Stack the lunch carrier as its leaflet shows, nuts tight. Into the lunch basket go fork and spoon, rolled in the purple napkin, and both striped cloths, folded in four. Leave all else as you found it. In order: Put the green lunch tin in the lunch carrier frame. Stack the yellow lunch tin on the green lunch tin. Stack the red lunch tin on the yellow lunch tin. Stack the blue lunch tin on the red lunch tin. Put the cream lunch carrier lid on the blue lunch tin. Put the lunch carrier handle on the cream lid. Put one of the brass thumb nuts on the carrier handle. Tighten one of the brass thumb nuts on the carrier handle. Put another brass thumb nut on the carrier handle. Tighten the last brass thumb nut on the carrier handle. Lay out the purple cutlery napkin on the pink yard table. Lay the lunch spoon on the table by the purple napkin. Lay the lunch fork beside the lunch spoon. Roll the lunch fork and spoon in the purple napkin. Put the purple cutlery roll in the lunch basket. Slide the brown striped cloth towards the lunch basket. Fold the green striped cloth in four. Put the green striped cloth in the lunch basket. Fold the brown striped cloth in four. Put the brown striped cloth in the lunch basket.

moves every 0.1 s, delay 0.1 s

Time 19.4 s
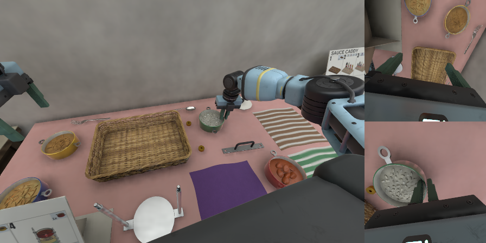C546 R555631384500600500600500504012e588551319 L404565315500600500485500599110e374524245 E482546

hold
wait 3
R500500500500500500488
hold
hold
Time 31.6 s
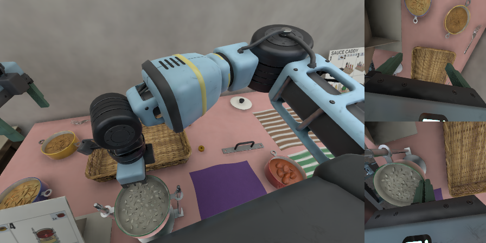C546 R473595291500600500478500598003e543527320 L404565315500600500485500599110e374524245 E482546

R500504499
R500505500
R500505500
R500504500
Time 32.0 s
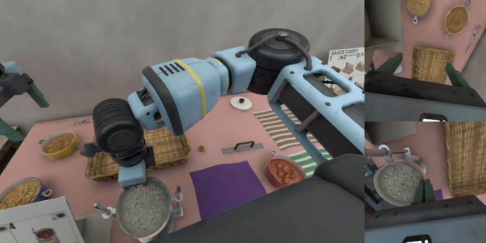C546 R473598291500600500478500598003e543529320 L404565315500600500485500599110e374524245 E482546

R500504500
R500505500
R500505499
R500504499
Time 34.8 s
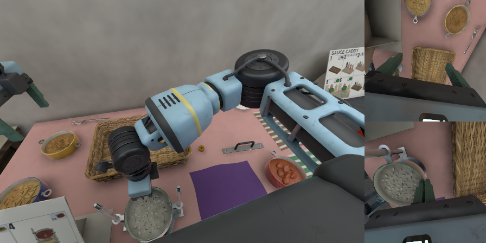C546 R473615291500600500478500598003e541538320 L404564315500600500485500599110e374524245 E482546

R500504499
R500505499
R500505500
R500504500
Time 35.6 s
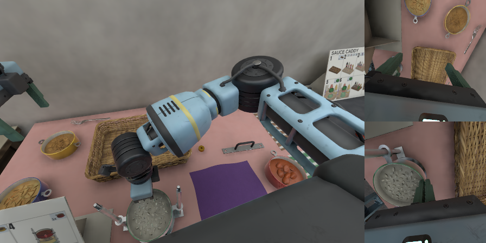C546 R473620291500600500478500597003e540542320 L404564315500600500485500599110e374524245 E482546

R500504499
R500504500
R500504500
R500505500
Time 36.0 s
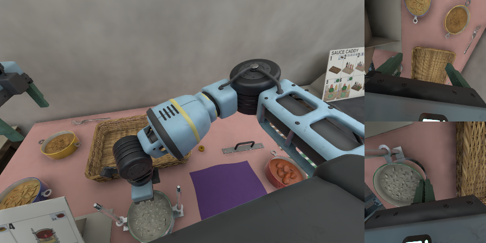C546 R473622291500600500478500597003e540543320 L404564315500600500485500599110e374524245 E482546

R500505499
R500504499
R500504500
R500505500
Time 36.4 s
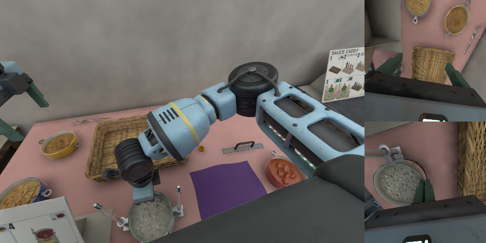C546 R473625291500600500478500597003e540545320 L404564315500600500485500599110e374524245 E482546

R500505500e498500499
R500504500
R500504500
R500505499
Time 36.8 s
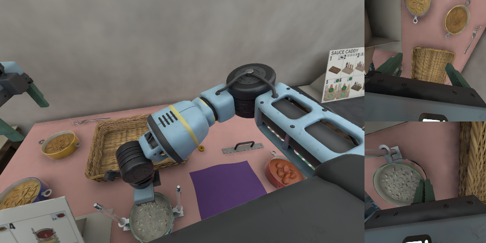C546 R473628291500600501478500597003e539546320 L404565315500600500485500599110e374524245 E482546

R500504500
R500505499
R500499500
hold
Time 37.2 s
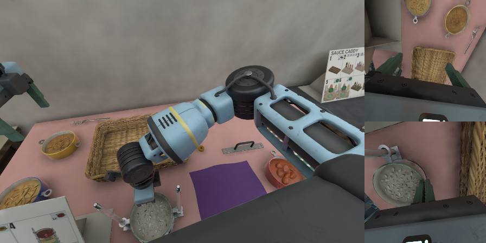C546 R472629291500600500478500597003e539547320 L404565316500600500485500599110e374524245 E482546

hold
hold
hold
hold
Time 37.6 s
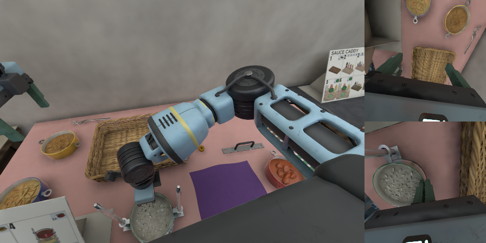C546 R473629291500600500478500597003e539547320 L404565315500600500485500599110e374524245 E482546

R500500499500500500515
hold
R500500500
hold
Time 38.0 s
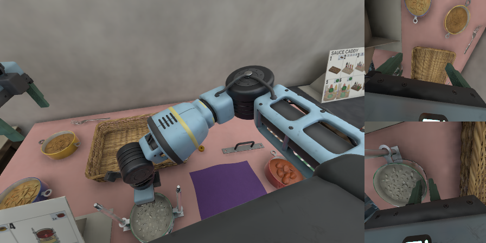C546 R473629291500600500478500597018e539547320 L404565315500600500485500599110e374524245 E482546

hold
hold
R500493500 L498501500500497500500
R500484500 L496502501500493500500
R500475500 L493503501500490500500
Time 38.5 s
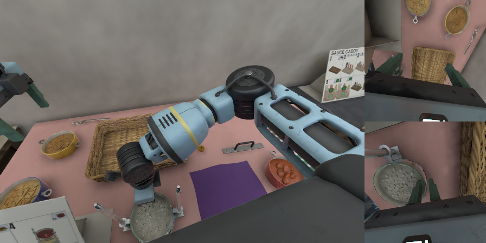C546 R473628291500600500478500597018e539546320 L404565315500600500484500599110e374524245 E482546

R500469500 L492503501500487500500
R500465502 L491503502500485500500
R501463505e508476501 L490504502500484500500
R501463509e508476500 L489505502500484500500
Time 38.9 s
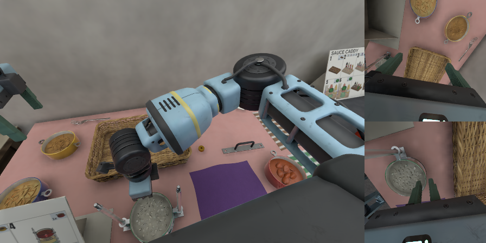C546 R473615291500600500478500598018e541539321 L401566316500600500465500594110e374525245 E482546

R500464513e509479500 L489504502500484500500
R500465516 L490504502500484500500
R501466518500500500500 L490504501500484500500
R501466519 L490504501500484500500
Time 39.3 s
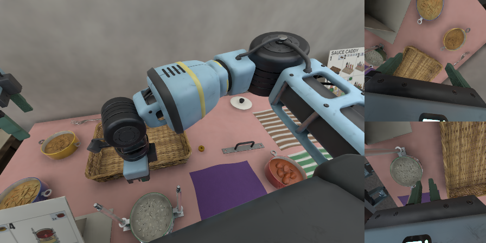C546 R473598296500600500478500598018e545529321 L396568317500600500443500582110e373526244 E482546

R502467519 L489504502500484500500
R506471518500501500500 L490504502500484501500
R512476516500503500500e517486499 L490504502500484501500
R523485514500507500500 L490504502500484500500
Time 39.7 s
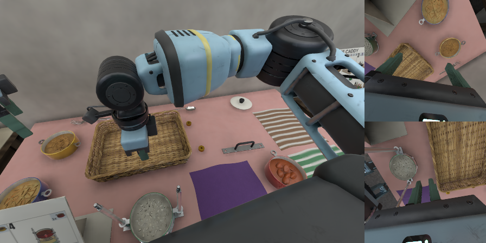C546 R474584305500600500478500598018e550523320 L392570318500600500425500566110e373527243 E482546

R531492511501510500500 L490504502501484500500
R536497510500512500500 L491505502501484500500
R537497510500512500500 L490503502500484500500
R538498509500512500500e539496496 L490504502500484500500
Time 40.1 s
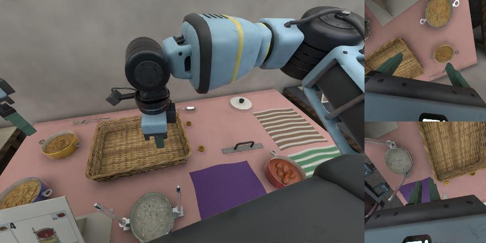C546 R487580310500600500492500600018e564521321 L387572319500600500411500545110e372528243 E482546

R538499509500512499500 L490504502500484500500
R538498509500512499500 L489504502500484500500
R538498509500512500500 L490505502500484500500
R538498509500511500500 L491505502500484500500
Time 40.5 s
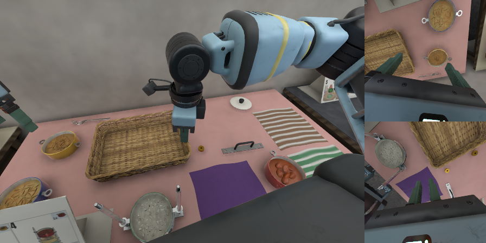C546 R503579314500600500510500599018e581521319 L382574320500600500402500522110e372529243 E482546

R538499509500511500500 L491505502500484500492
R538499509500512499500 L491506503500484501500
R538500508500512499500e536503483 L492507503500483501486e501499502
R538502505500512500500e535505480 L494508504500484500500e501500501
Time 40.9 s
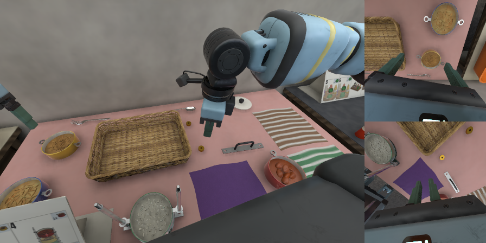C546 R520578318500600500528500596018e598523313 L378576321500600500400500497102e372530244 E482546

R538503503500513500503e535508481 L494507504500484500494e502502504
R538505500500514500500e533510478 L494508504500484500500e502501503
R538508498500514499500e533511477 L494508504500484500493e502501502
R538509497500513499500e531513475 L493509503500484500500e501504503
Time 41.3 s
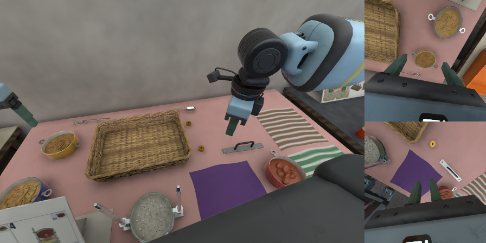C546 R537579319499600501547500588021e614526304 L376580323500600500404500472089e373530245 E482546

R538509497500513500500 L493508504501484500493
R538509497500514500500 L494510503500484500500
R538508497500514500500 L494508503500484501493
R538509496500514500500 L494508504500484501500
